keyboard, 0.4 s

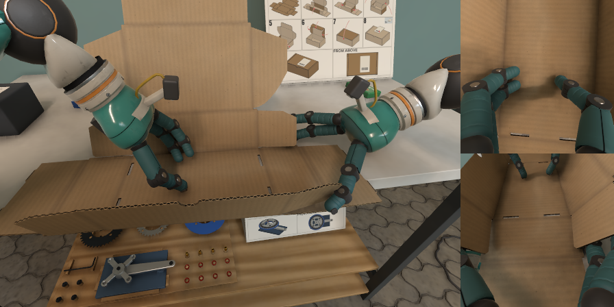R 112 240 281, -84 53 -8, -9 0 100, 126, tips 0 -102 127, 12 100 130, -12 76 146. L -81 242 266, 45 88 12, 11 8 -99, 51, tips 0 35 146, 12 -33 147, -12 -33 147. Base. Head -8 39. Camera 1044, 0 63 78, 100 0 0

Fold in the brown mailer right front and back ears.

R> d2 r3 s1 thumb 0 4 3 index 0 -4 2 middle 0 1 0 L> z3 middle 0 -2 -1
